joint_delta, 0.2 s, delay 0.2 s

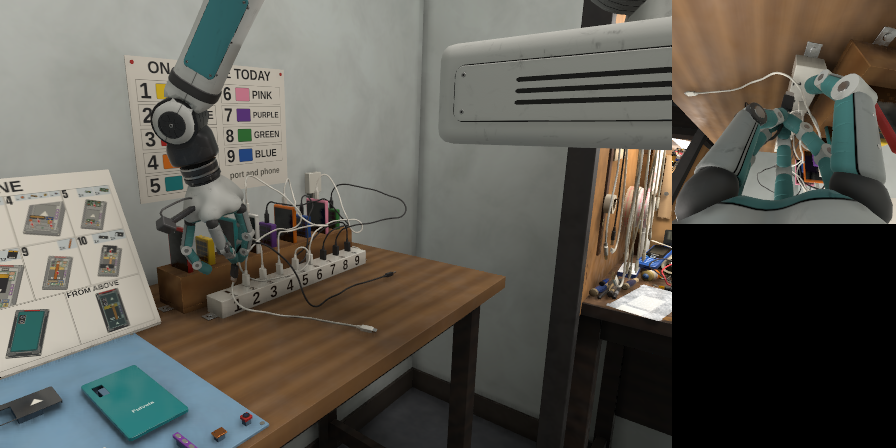R joints -19 59 85 -25 45 83, 618 112 118, 0 -32 -95, 71 -67 22, 0, tips 0 -5 144, 48 -15 147, 4 5 143, -7 9 146, -10 -2 147. Torso joints 851. Base. Camera -31 560 354, 65 -72 -23, -74 -67 -1

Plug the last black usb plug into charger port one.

R513554410512534459500t500514490i500500500m493490491r508489492l514503492 B500500500
